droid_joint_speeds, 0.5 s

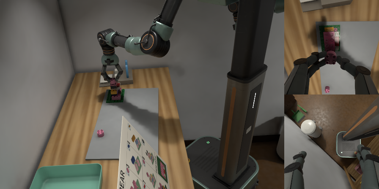R joints -58 4 140 0 -102 -91, 45 -256 204, -34 -5 -94, -7 100 -3, 126, tips 0 -75 146, 12 74 147, -12 74 147. L joints -1 31 88 31 -88 40, 412 422 145, 0 0 -100, -75 -66 0, 22, tips 0 19 145, 12 -20 146, -12 -20 146. Torso joints 902. Base. Camera -647 1112 839, 65 -54 -54, -67 -74 -7

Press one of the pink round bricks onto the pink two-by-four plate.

[0.00, 0.00, 0.00, 0.00, 0.00, 0.00, 0.00, 0.000, 0.000, 0.000, 0.000, 0.000, 0.000, 0.000, 0.000, 0.000, 0.04, -0.03, -0.05, -0.03, 0.00, 0.14, 0.94, 0.000, 0.000, 0.000, 0.000, 0.000, 0.000, 0.000, 0.000, 0.000, 0.000, 0.000, 0.000, 0.000]
